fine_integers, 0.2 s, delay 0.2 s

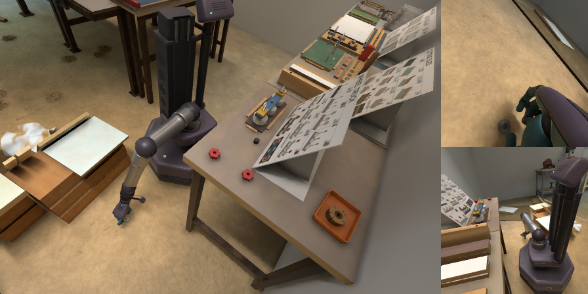R 217 -538 33, 0 0 -100, 51 -86 0, 23, tips 17 20 106, 17 74 108, 6 43 74, -10 40 66, -22 39 60. Base. Camera 794 -542 1412, -40 48 -78, 61 77 17
21683,-53847,3272,-30268,-8249,7,2289,1652,2045,10631,1651,7360,10789,618,4307,7396,-1003,4019,6585,-2155,3878,5990,0,0,0

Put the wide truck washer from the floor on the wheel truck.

21650,-53897,2981,-30292,-8248,16,2271,1641,2049,10717,1651,7401,10811,621,4336,7326,-1009,4017,6572,-2146,3882,5977,-1,1,1
